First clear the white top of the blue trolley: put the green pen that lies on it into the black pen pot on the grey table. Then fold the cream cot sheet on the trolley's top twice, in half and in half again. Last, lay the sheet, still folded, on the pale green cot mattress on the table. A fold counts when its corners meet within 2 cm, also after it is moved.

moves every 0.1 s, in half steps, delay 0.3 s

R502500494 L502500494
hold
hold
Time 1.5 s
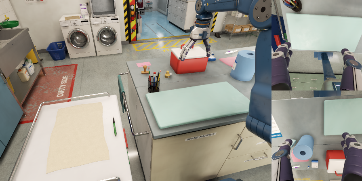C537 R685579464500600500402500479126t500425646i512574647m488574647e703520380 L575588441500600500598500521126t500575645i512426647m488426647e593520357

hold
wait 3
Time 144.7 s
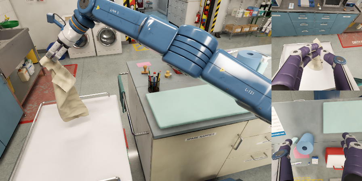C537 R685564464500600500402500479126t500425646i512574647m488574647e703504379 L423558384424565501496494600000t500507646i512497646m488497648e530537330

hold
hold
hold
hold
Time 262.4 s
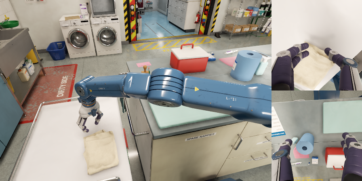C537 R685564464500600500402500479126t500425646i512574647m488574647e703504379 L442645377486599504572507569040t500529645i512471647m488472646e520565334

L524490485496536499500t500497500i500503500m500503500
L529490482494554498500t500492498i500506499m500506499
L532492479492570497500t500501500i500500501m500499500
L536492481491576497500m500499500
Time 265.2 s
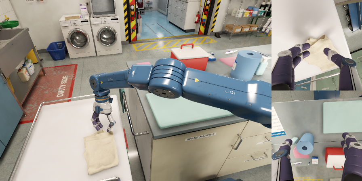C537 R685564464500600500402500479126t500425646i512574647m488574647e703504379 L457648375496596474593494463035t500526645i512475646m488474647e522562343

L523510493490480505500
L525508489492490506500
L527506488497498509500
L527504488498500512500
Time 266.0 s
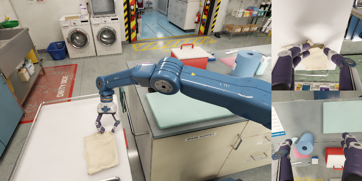C537 R685564464500600500402500479126t500425646i512574647m488574647e703504379 L462654377495591460600505498035t500526645i512475646m488474647e525565353

hold
Lt500502501
L503498486500498500500
L503498486499498502500t500497501i500504500m500505500
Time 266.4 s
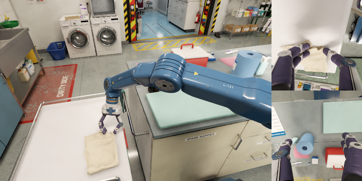C537 R685564464500600500402500479126t500425646i512574647m488574647e703504379 L463656378486591460599513496033t500525645i512475646m488474647e525562350

L502498488490500503500
L501498490483500507500t500496501m500505500
L501498492489500509500t500496500i500504500m500505500
L499498489496502507500t500499500i500500501m500501500
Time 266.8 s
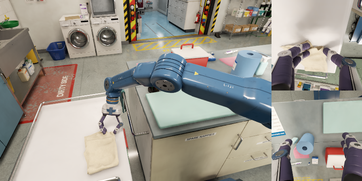C537 R685564464500600500402500479126t500425646i512574647m488574647e703504379 L463656378486591460599513497033t500525645i512475646m488475647e525562350

L496498486500502506500t500490497i500507498m500508498
L496498486500502506500t500482493i500514495m500514495
L498496487500502506500t500479491i500517494m500517494
L502494488t500488495i500511497m500511497
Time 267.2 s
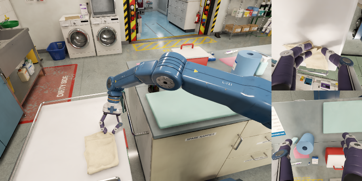C537 R685564464500600500402500479126t500425646i512574647m488574647e703504379 L463656378482587453598517494023t500520645i512479646m488480647e526563355

L505492487t500500502i500502501m500502501
Lt500508505i500495503m500495503
Lt500509505i500495503
Lt500506503m500496502
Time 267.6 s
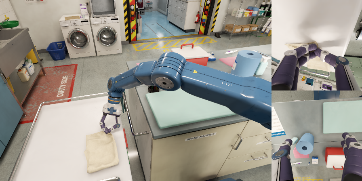C537 R685564464500600500402500479126t500425646i512574647m488574647e703504379 L461657378478586454598521493000t500502638i512493642m488494642e526563354

hold
hold
Lt500501501
Li500498501m500499500
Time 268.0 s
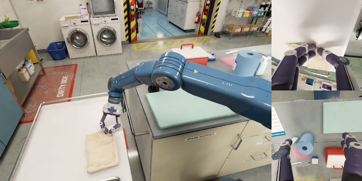C537 R685564464500600500402500479126t500425646i512574647m488574647e703504379 L461656378478586454598521493005t500511644i512489645m488489646e526563354

L505488487t500507502i500492502m500493501
L505480487t500518501i500482502m500482501
L503476486t500525501i500476501m500476501
L503476486502498501500t500521500i500480500m500480500
L504472482514496496500
L501466479530492493500
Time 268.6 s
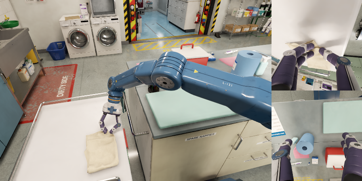C537 R685564464500600500402500479126t500425646i512574647m488574647e703504379 L461655378478586454598521492017t500517646i512483646m488483646e526562353

L496458473540488488500
L493454470541486484500
L483458463537482485500
L470464458530480487500
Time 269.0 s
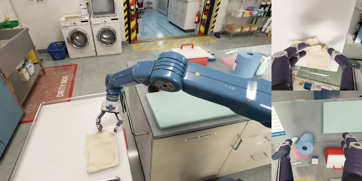C537 R685565465500600499402500479126t500425646i512574647m488574647e703504379 L461650378483593467598518499057t500538646i512463646m488464647e522559337

L465468459518480491500
L470472463507480498500
L488480473502488501500
L504488482
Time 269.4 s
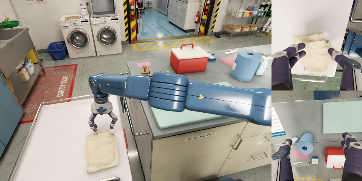C537 R685564464500600500402500479126t500425646i512574647m488574647e703504379 L454643373496599491599506515058t500538646i512463646m488463647e520563328

hold
hold
hold
hold
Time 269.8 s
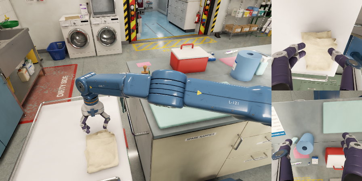C537 R685564464500600500402500479126t500425646i512574647m488574647e703504379 L450641371497600492597505522058t500538646i512463646m488463647e520563330

hold
hold
L515502494503502503500t500494500i500506500m500506500
L514510503506504506500t500488500i500512500m500512500
L515514507509506505500t500488500i500512500m500512500
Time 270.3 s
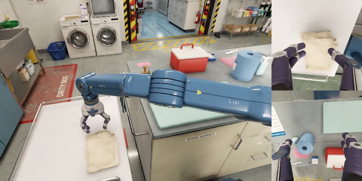C537 R685564464500600500402500479126t500425646i512574647m488574647e703504379 L450641371497600492597505522058t500538646i512463646m488463647e520563330

L515514507509508505500t500495500i500504500m500503500
L515514507509508505500t500492498i500506499m500506499
L515514507511506506500t500496500i500504500m500504500
L513514505511506506500t500491498i500507499m500507499
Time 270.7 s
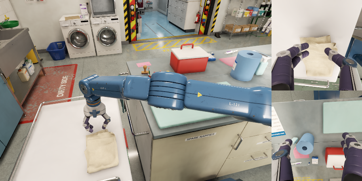C537 R685564464500600500402500479126t500425646i512574647m488574647e703504379 L450645374493600497598507518037t500528646i512473647m488473647e520564329

L513510505508506507500t500499500i500502500m500503500
L513502498t500493498i500505499m500506499
Lt500503501i500500501m500500501
L511492485502500501500
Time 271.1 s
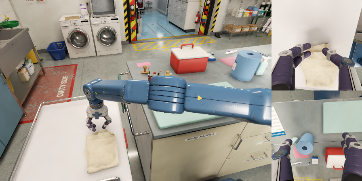C537 R685564464500600500402500479126t500425646i512574647m488574647e703504379 L450650379489599504599510514026t500521645i512478646m488478646e520566327

Li500498501
L512490483t500502501
Lm500499500
L514492484
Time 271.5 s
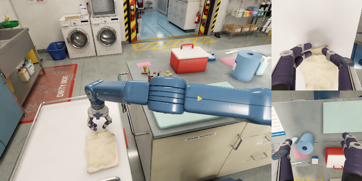C537 R685564464500600500402500479126t500425646i512574647m488574647e703504379 L450651380488599505599511513027t500523645i512478647m488479647e520566327

L515500482499498502500
L515506480499496504500
L516508478
L514506477501498504500
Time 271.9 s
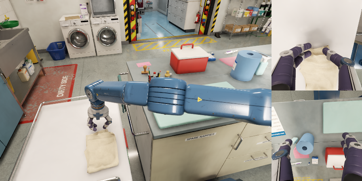C537 R685564464500600500402500479126t500425646i512574647m488574647e703504379 L450651380488599505599511513028t500524646i512478647m488478647e520566326

L513504479
L513500479499500504500
L515496482499500502500
hold
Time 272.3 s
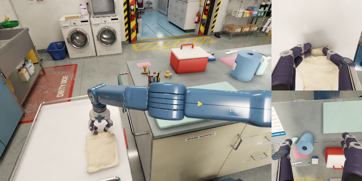C537 R685564464500600500402500479126t500425646i512574647m488574647e703504379 L451655379485599505598514515028t500524646i512478647m488478647e519569324

hold
hold
L509494480500496494500
L509494480501494490500t500503501
L509494486502496494500
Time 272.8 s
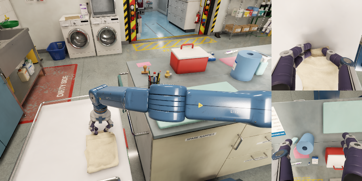C537 R685564464500600500402500479126t500425646i512574647m488574647e703504379 L451656379484599504598515515026t500522645i512478647m488478647e519569323

hold
hold
Lt500503501
Lt500509501i500495500m500495500
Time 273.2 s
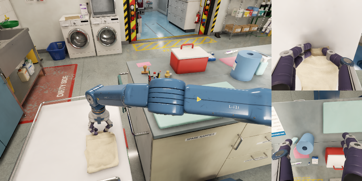C537 R685564464500600500402500479126t500425646i512574647m488574647e703504379 L451656378489599505598510517027t500522645i512478647m488478647e519567327

L509494486501498498500t500511501i500494500m500494500
L505494485t500511501
L505494487501500498500t500509500
L505494487501502498500
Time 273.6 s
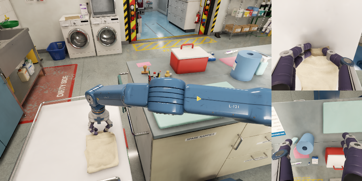C537 R685564464500600500402500479126t500425646i512574647m488574647e703504379 L451656378489599505598510517029t500523645i512477647m488477647e519567327

L506494487
Lt500502500i500501500m500502500
Lt500494499i500505499m500505499
Lt500487498i500509498m500509498
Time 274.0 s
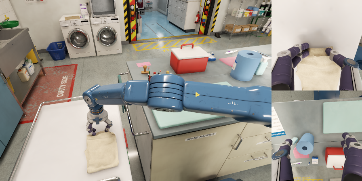C537 R685564464500600500402500479126t500425646i512574647m488574647e703504379 L450656378492599506598507517044t500533645i512472647m488472647e520567331

Lt500482496i500512496m500512496
Lt500488498i500509498m500509498
Lt500495499
Lt500501501i500501501m500501501
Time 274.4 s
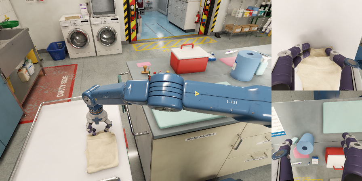C537 R685564464500600500402500479126t500425646i512574647m488574647e703504379 L450656378492599506598507517035t500529644i512476646m488476646e520567332

Lt500502502
Lt500503502i500499502
L513490486499502504500t500507502i500494502m500494502
L513490486497504508500t500516502i500483502m500483502
L511490487t500521502i500477501m500476502
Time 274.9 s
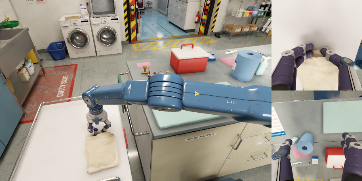C537 R685564464500600500402500479126t500425646i512574647m488574647e703504379 L450656378492599506598507517017t500519643i512484645m488484645e520567331

L509492486500498500500t500520501m500480500
L508494488501498498500t500517500
L508496488501498498500t500513499
L508496488501498498500t500510500i500498500m500498500
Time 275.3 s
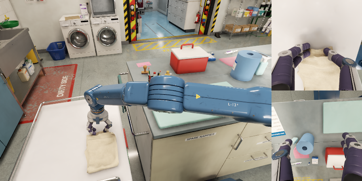C537 R685564464500600500402500479126t500425646i512574647m488574647e703504379 L450656378489599505598511515041t500529645i512471647m488471647e519567329

L508494488501496498500t500507500
L508494488
L508492488501498498500t500501500
L508484488t500499501
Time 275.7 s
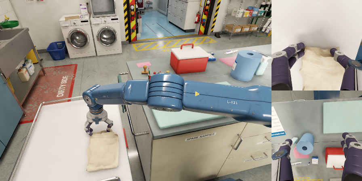C537 R685564464500600500402500479126t500425646i512574647m488574647e703504379 L449656378491599505598508516068t500545645i512460647m488460646e520567331

L506476487t500498501
L506470487t500496501
L510466484t500495500
L512458479496496499500
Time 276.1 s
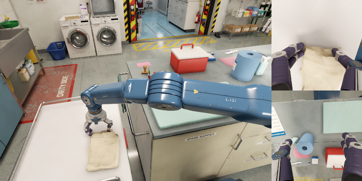C537 R685564464500600500402500479126t500425646i512574647m488574647e703504379 L449655378493600505598506518072t500548645i512460647m488459647e520568333

L510454470492492497500
L511460461491492497500
L513470456492492497500t500499500
L512480464
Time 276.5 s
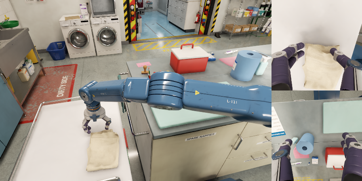C537 R685564464500600500402500479126t500425646i512574647m488574647e703504379 L448650377493600505598506519067t500544646i512460647m488459647e520566332

hold
hold
hold
hold
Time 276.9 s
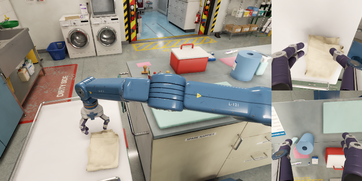C537 R685564464500600500402500479126t500425646i512574647m488574647e703504379 L448645372495600500597505523066t500543646i512460647m488459647e520565329

hold
L520496492500504500500t500488500i500512500m500512500
L525498500500510500500
L528500503503512499500t500488500i500512500m500512500
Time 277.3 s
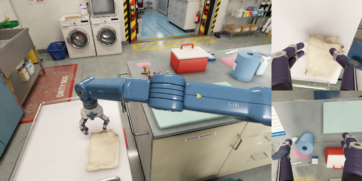C537 R685564464500600500402500479126t500425646i512574647m488574647e703504379 L448645372495600499597505523066t500542646i512460647m488459647e520565329

L528500503503512499500t500492500i500507500m500508500
L529502501503512499500t500493499i500506499m500506499
L527500501502512501500t500495500i500505500m500505500
L527500501502512501500t500495499i500505499m500504499
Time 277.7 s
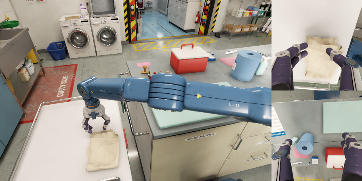C537 R685564464500600500402500479126t500425646i512574647m488574647e703504379 L450646374495600500598505517045t500532646i512470647m488469647e520565328

L527502501503512499500t500486496i500511497m500511497
L525502496503508499500t500496499i500504499m500503499
L520502492502504501500t500490497i500508498m500508498
L517500487502502501500t500506502i500496502m500497502
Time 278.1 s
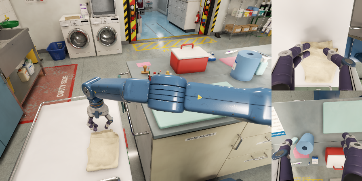C537 R685564464500600500402500479126t500425646i512574647m488574647e703504379 L454648378496600502600504507030t500524645i512477646m488476646e520565328

L516498484t500506502
L516498484
L516500484502500501500
L516500484
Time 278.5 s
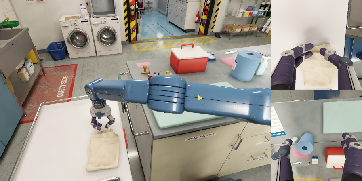C537 R685564464500600500402500479126t500425646i512574647m488574647e703504379 L455650380496600503600504503016t500516643i512483645m488482645e520566327

L516500484m500499500
hold
hold
L512490483
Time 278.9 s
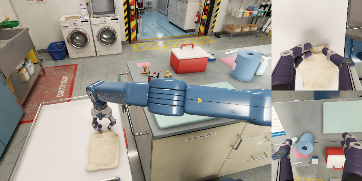C537 R685564464500600500402500479126t500425646i512574647m488574647e703504379 L456652380496600504600504503027t500523645i512478647m488479647e519566326

hold
L512490483502500501500
L512494483
L513498481502498501500
L513500481504498501500
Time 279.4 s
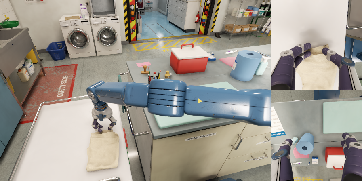C537 R685564464500600500402500479126t500425646i512574647m488574647e703504379 L457653380496600504600504503028t500523645i512478647m488478647e519567326

L513500481
L513500479
L513500479501500503500
L513496481
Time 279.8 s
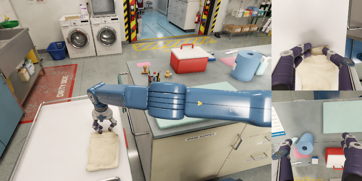C537 R685564464500600500402500479126t500425646i512574647m488574647e703504379 L457655380496600506600504503028t500523645i512478647m488478647e519569323

L513492481502500501500
hold
hold
Li500488500m500487500
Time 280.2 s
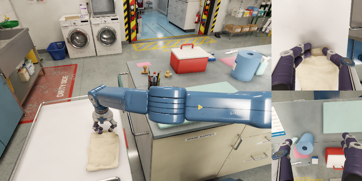C537 R685564464500600500402500479126t500425646i512574647m488574647e703504379 L457656379495600507600505503028t500523645i512478647m488478646e519570322

hold
Li500488499m500487500
hold
Li500496500m500497500
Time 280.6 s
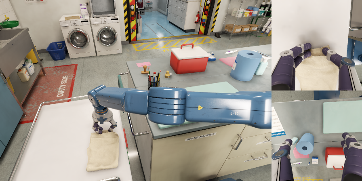C537 R685564464500600500402500479126t500425646i512574647m488574647e703504379 L457656379495600507600505503029t500523645i512477647m488477646e519570322

hold
hold
hold
hold
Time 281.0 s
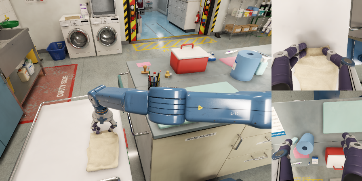C537 R685564464500600500402500479126t500425646i512574647m488574647e703504379 L457656379495600507600505503041t500523645i512464647m488464646e519570322

L510484482494500498500
L509476486491504497500
L510480495494524498500
L511486498498540499500
L511494491502530501500
L511500485504512499500
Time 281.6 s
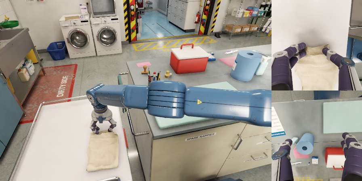C537 R685564464500600500402500479126t500425646i512574647m488574647e703504379 L456655379497600503600503500042t500523645i512464647m488464646e520566328

L513500481507500498500
L512500483506496500500
L511496485504498501500
hold
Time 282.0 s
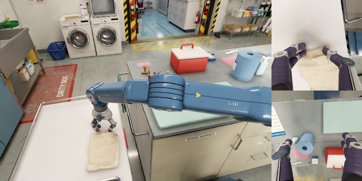C537 R685564464500600500402500479126t500425646i512574647m488574647e703504379 L457656381498600505598503482042t500523645i512464647m488464646e520566329

hold
hold
Li500508500m500510500
Li500513500m500512500
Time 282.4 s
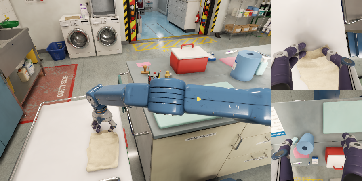C537 R685564464500600500402500479126t500425646i512574647m488574647e703504379 L457656380498600508598503483042t500523645i512464647m488464646e519568327

Lm500512500
hold
hold
hold
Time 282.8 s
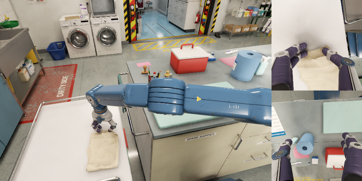C537 R685564464500600500402500479126t500425646i512574647m488574647e703504379 L457656380498600508598503483036t500523645i512469647m488470647e519568327

hold
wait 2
L510494484501500498500
L510494484501500496500
hold
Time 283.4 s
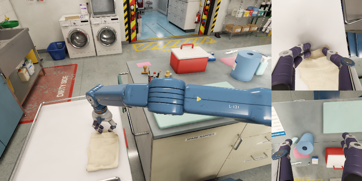C537 R685564464500600500402500479126t500425646i512574647m488574647e703504379 L457656380498600508598503483029t500523645i512477647m488477646e519568327

hold
hold
Li500509501m500509501
hold
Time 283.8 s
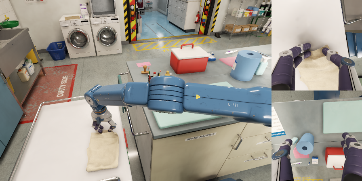C537 R685564464500600500402500479126t500425646i512574647m488574647e703504379 L457657380500600509598501483028t500523645i512477647m488477646e519567329

Li500510500m500509501
Li500509499m500508500
Li500506499
hold
hold
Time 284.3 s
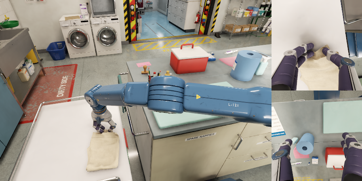C537 R685564464500600500402500479126t500425646i512574647m488574647e703504379 L457656380500600509598501483020t500523645i512486648m488486647e519567329

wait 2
Li500491499m500491499
hold
Li500491500m500491500
Li500490501m500489501
